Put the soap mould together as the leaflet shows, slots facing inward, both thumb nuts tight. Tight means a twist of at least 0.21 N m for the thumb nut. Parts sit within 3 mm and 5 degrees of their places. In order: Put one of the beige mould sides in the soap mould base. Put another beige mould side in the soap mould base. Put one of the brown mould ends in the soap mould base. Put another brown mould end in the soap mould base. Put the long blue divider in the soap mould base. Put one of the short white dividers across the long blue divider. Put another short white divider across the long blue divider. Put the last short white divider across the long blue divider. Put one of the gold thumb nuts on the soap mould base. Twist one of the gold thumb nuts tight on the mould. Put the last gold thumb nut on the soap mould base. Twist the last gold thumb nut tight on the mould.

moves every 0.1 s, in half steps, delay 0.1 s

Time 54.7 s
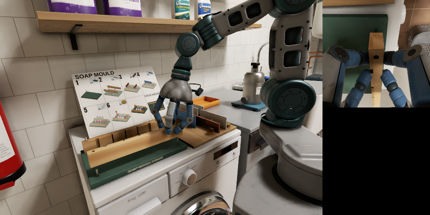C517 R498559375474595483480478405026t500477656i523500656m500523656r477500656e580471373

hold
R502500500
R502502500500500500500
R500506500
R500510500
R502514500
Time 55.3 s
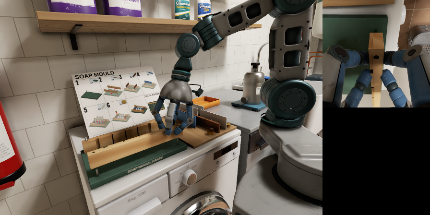C517 R498560375475595484480478404026t500477656i523500656m500523656r477500656e579471374

R502516500
R502514500
R502510502
hold
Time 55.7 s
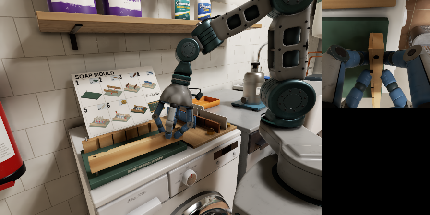C517 R498563375475595484480478404026t500477656i523500656m500523656r477500656e578471374

hold
hold
R502496500
R500490500
R500486500
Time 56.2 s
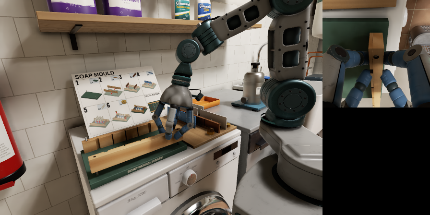C517 R498563375474595484480478404026t500477656i523500656m500523656r477500656e578471374

R502486500
hold
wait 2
R500498500500500500500
R500500502
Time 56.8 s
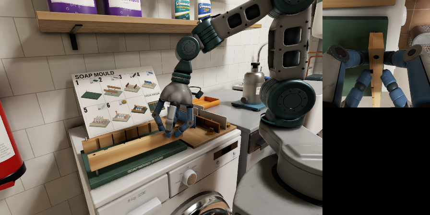C517 R498561375475595484480478404026t500477656i522500656m500523656r477500656e579471374

R500502502
R500502504
R502502504t500521489i464500476m500463473r537500474
R504502502
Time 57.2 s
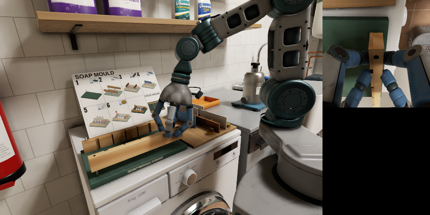C517 R498562376475595484480479404026t500477656i523500656m500523656r477500656e578471374

hold
R506502498
R504502496
R500500498
